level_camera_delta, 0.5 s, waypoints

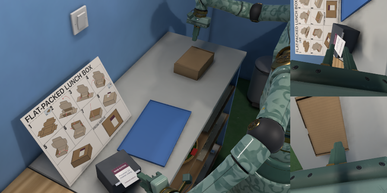R 256 836 1469, -13 98 -16, -85 -3 53, 0. L -9 865 613, -56 38 74, 23 92 -30, 23. Base. Camera 971, 0 64 77, 100 0 0

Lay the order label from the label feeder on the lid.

R508500512500500500501 L500499500 B501514500
